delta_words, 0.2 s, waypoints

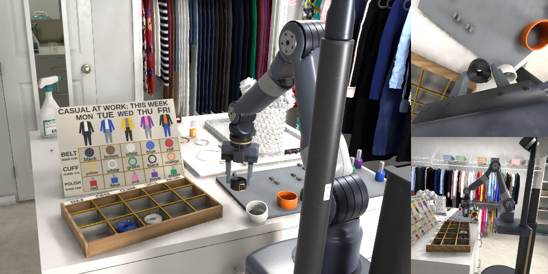R 122 589 1225, 1 100 0, 98 -1 -19, 53. Base. Camera 1592, 1 34 94, 100 -3 0

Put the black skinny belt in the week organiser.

R left 46 down 1 near 23 cw 1 close 10 B500500500
